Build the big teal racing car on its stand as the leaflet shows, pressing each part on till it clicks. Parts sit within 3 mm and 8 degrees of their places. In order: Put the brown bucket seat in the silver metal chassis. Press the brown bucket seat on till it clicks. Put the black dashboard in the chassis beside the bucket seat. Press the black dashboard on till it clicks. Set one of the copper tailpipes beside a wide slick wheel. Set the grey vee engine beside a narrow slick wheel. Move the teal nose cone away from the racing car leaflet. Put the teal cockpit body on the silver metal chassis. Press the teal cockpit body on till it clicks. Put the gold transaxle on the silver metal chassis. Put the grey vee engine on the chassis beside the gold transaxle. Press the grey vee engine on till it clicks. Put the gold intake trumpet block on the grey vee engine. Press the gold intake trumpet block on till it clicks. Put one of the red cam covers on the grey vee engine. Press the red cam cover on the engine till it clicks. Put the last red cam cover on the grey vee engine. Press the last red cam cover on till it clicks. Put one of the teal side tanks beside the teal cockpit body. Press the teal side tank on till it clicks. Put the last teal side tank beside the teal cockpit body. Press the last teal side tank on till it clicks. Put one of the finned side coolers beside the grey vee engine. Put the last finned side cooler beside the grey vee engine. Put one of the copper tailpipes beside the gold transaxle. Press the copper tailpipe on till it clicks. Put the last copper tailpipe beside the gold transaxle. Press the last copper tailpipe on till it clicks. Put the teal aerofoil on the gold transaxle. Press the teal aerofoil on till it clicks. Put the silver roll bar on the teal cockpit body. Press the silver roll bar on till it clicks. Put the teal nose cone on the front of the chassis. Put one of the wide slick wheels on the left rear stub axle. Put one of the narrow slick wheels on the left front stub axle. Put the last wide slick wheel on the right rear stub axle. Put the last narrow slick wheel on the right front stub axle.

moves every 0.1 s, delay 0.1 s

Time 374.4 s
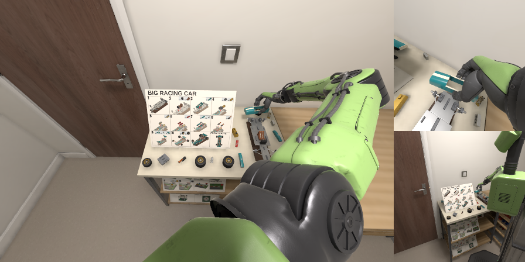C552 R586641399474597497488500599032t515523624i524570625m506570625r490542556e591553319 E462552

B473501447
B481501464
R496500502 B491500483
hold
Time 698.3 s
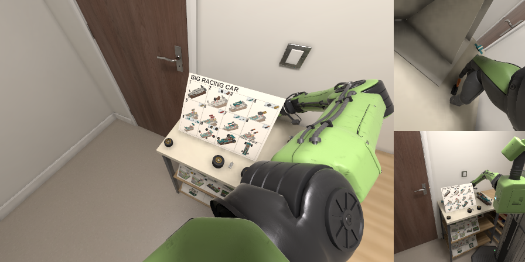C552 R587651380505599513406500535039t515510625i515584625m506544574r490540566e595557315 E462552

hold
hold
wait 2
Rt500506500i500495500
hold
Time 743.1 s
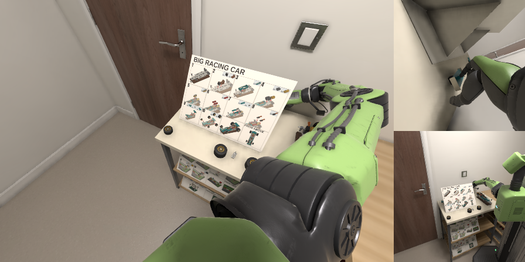C552 R598629388486589544402482506041t515509624i514587625m506543574r490540566e596561312 E462552

Ri501497500
R500498500
R500492500i501497501e500491501
R500483500i501497501e500482501
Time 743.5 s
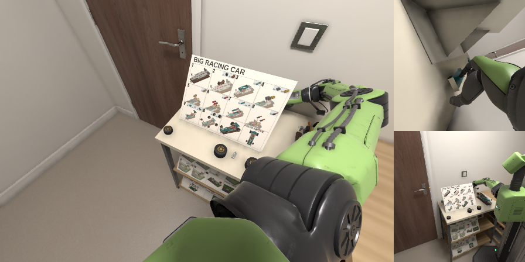C552 R598628388486589544402482506040t515509624i515584625m506543574r490540566e596561312 E462552

R499477500i500499500e500476500
R499478499i500501500e500479500
R500485499e500486501
R500494500
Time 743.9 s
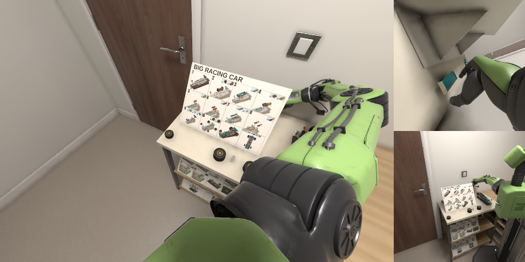C552 R598629388486589544402482505040t515509624i515584626m506543574r490540566e596561313 E462552

hold
hold
hold
hold
R500497500
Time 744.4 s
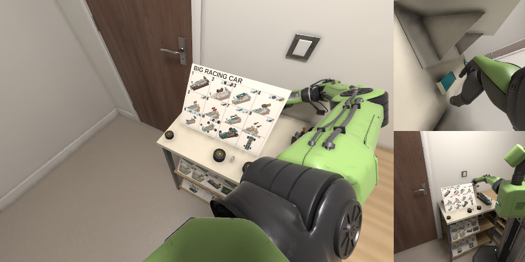C552 R598629388486589544402482506040t515509624i515584626m506543574r490540566e596561313 E462552

R500490500e500490500
R500482499e500481500
R499475499e500475500
R499471498e499475501
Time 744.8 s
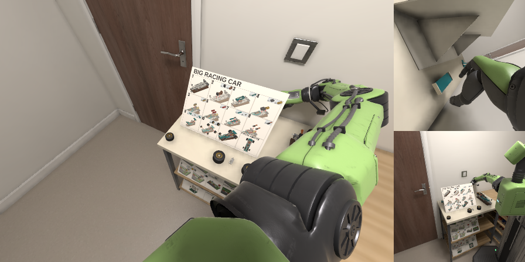C552 R598628388486589544402482505040t515509624i515584626m506543574r490540566e596561313 E462552

R499471500e499475502
R499474500e499476501
R499475499e500476501
R499477498e500477500
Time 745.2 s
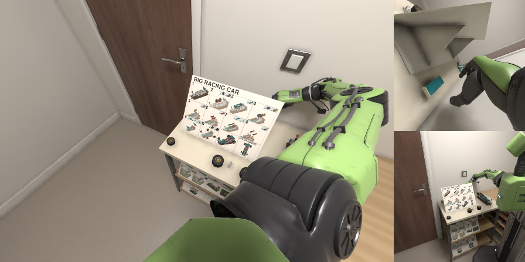C552 R598627388486589544402482505040t515509624i515584626m506543574r490540566e596561313 E462552

R499482499e501479499
R499491499
hold
hold
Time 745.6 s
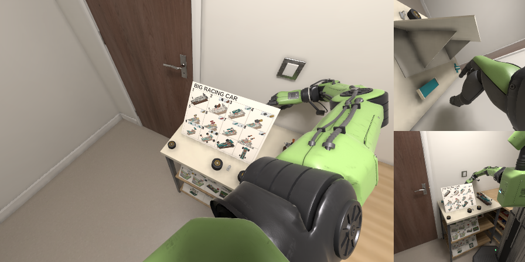C552 R598629388486589544402482505040t515509624i515584626m506543574r490540566e596561313 E462552

hold
R500498500
Rt500498500i500502500
R498503501498502499500t500489500i500511500
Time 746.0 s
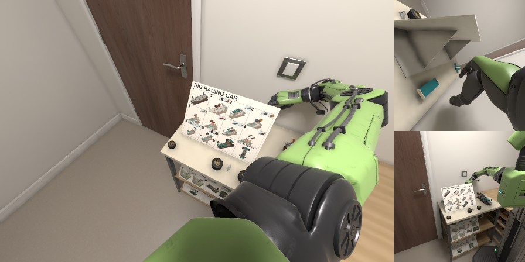C552 R598628388486589544402482505040t515509624i515585626m506543574r490540566e596561313 E462552

R496510503496505498500t500482500i500518499
R492517504493508497500
R490522504492511495500t500491499
R488526503491513495500
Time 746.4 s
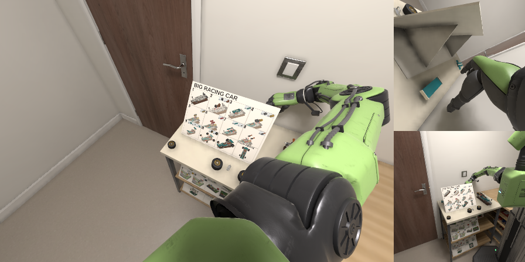C552 R595635389495593537402488517067t515491624i515602625m506543574r490540566e596560313 E462552

R488527501492514495500
R490524499493512495500
R491520498494510496500
R493515497496508497500
